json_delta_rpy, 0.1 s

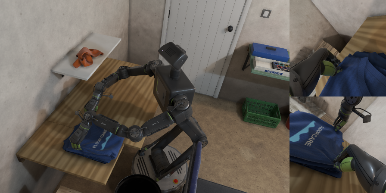R 552 -103 96, 13 13 -98, 68 71 18, 0, tips 15 40 125, 22 50 125, 3 48 126, -13 47 122, -27 49 109. L 677 123 96, 4 4 -100, -83 -55 -5, 0, tips 16 -36 126, 22 -53 126, 3 -51 127, -13 -47 122, -28 -49 110. Base. Camera 628 1110 1327, -27 -71 -65, -95 29 7

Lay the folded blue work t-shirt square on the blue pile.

{"right": {"position": {"x": 3.3, "y": -2.0, "z": -0.5}, "rotation": {"roll": 0.3, "pitch": -0.2, "yaw": 0.0}}, "left": {"position": {"x": 3.6, "y": -2.4, "z": -0.3}, "rotation": {"roll": 0.2, "pitch": -0.3, "yaw": -0.1}}}
